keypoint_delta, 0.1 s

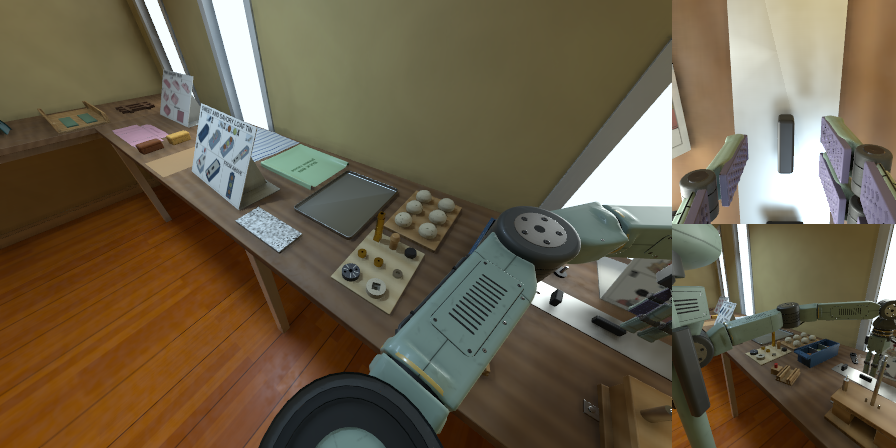R 636 461 209, 0 100 0, -68 0 -73, 48. Base. Camera 533, 0 68 73, 100 0 0

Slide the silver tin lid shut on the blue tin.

R499501501500500500500500500 B500500500
